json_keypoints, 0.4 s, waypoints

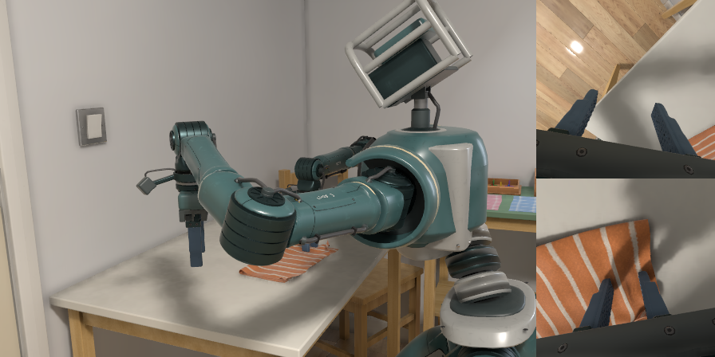R 343 -158 794, 1 -1 -100, -15 -99 0, 33. L 359 346 932, 0 1 -100, 50 -86 -1, 70. Base. Camera -169 1098 1237, 44 -88 -19, -90 -44 -4
{"right": {"points": [342.3, -157.7, 914.2, 347.4, -132.1, 794.1, 339.2, -184.8, 794.4]}, "left": {"points": [359.0, 344.6, 1052.2, 381.2, 307.0, 931.8, 336.2, 384.5, 932.6]}, "base": [0.0, 0.0, 0.000]}

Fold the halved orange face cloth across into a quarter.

{"right": {"points": [343.5, -153.2, 911.2, 346.7, -132.3, 791.2, 340.7, -173.8, 791.1]}, "left": {"points": [359.2, 344.6, 1052.3, 381.4, 307.0, 931.9, 336.4, 384.4, 932.8]}}
